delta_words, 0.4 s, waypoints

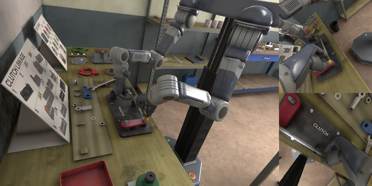R 28 485 760, 71 66 26, -62 75 -23, 7, tips 15 29 125, 16 58 124, 7 45 63, -10 43 56, -22 41 51. L 101 457 588, -1 100 2, 35 2 -94, 0, tips 15 -41 123, 24 -56 126, 6 -54 122, -10 -41 60, -22 -41 54. Base. Camera 527, 8 51 85, 99 -15 0

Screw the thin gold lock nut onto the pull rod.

R left 1 down 1 near 1 tipaway 0 open 4t500496500i500503500m500500500r500499500l501500501 L down 8 near 1 tipaway 0 open 1t501498500i499505498m500497503r500500500l500500500 B500500500
